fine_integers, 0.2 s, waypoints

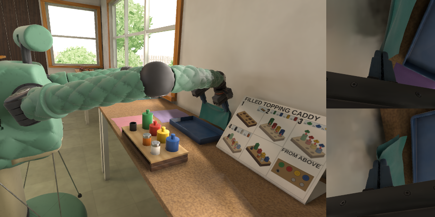R 1038 -384 934, 50 0 -86, -86 -1 -50, 2. L 1039 -185 934, 50 0 -87, -87 0 -50, 2. Base. Camera 216 -1124 1235, 46 84 -29, 89 -46 5
103847,-38408,93439,-19326,19181,-5255,206,103860,-18509,93409,-19256,19253,-5138,203,0,0,0

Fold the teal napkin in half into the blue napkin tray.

103652,-38495,92003,-19323,19174,-5260,270,103614,-18496,92013,-19254,19246,-5159,50,-1,-4,-1
